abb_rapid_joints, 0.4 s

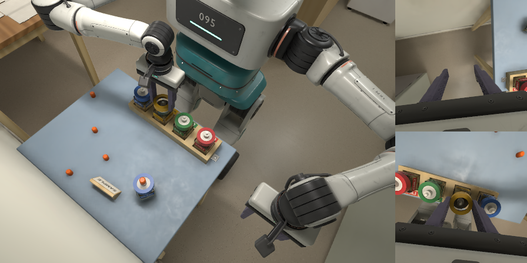R joints 85 22 -83 129 -91 97 -81, 275 -47 123, 0 0 -100, 13 -99 0, 57. L joints 98 72 -87 105 -85 99 -147, 420 385 179, 0 0 -100, 0 -100 0, 68. Torso joints 346. Base. Camera 608 272 800, -42 -22 -88, -60 79 9
T_ROB_R: MoveAbsJ [84.8,21.9,-83.2,129.3,-90.6,96.7,-80.6], vmax, fine, tool0;
T_ROB_R: g_MoveTo 56.6;
T_ROB_L: MoveAbsJ [98.0,72.4,-87.3,104.9,-84.7,99.3,-147.0], vmax, fine, tool0;
T_ROB_L: g_MoveTo 68.4;
Set_torso [345.7];
Set_base [0.0,0.0,0.0];

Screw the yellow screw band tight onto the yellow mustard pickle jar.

T_ROB_R: MoveAbsJ [83.6,21.9,-84.5,129.3,-92.5,96.0,-80.6], vmax, fine, tool0;
T_ROB_R: g_MoveTo 46.7;
